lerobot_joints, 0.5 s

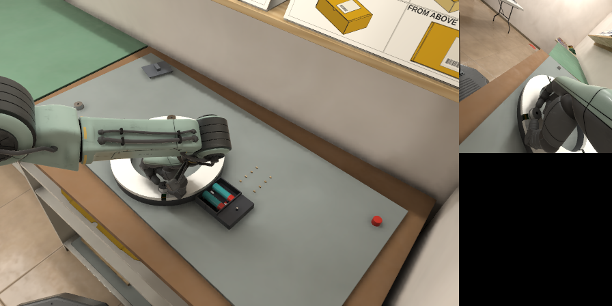R joints 25 19 55 31 -95 -124, 488 -84 808, 0 0 -100, -11 99 0, 15, tips 22 32 129, 23 80 131, 8 52 89, -13 48 80. Torso joints 825. Base. Camera 168 -549 1510, 53 45 -72, 68 -73 5
{"j1.pos": 24.8, "j2.pos": 18.9, "j3.pos": 55.2, "j4.pos": 31.1, "j5.pos": -94.5, "j6.pos": -124.3, "grip.pos": 13, "thumb_x.pos": 21.8, "thumb_y.pos": 32.0, "thumb_z.pos": 129.0, "index_x.pos": 23.3, "index_y.pos": 80.4, "index_z.pos": 130.8, "middle_x.pos": 8.3, "middle_y.pos": 52.4, "middle_z.pos": 89.0, "ring_x.pos": -13.3, "ring_y.pos": 48.2, "ring_z.pos": 79.5, "t1.pos": 824.8, "forward.pos": 0.0, "left.pos": 0.0, "turn_left.pos": 0.0}

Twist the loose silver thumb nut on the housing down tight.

{"j1.pos": 25.1, "j2.pos": 18.5, "j3.pos": 55.8, "j4.pos": 31.7, "j5.pos": -94.0, "j6.pos": -122.9, "grip.pos": 8, "thumb_x.pos": 21.7, "thumb_y.pos": 34.1, "thumb_z.pos": 128.3, "index_x.pos": 23.3, "index_y.pos": 74.5, "index_z.pos": 130.0, "middle_x.pos": 8.3, "middle_y.pos": 52.4, "middle_z.pos": 89.1, "ring_x.pos": -13.3, "ring_y.pos": 48.2, "ring_z.pos": 79.6, "t1.pos": 824.8, "forward.pos": 0.0, "left.pos": 0.0, "turn_left.pos": 0.0}
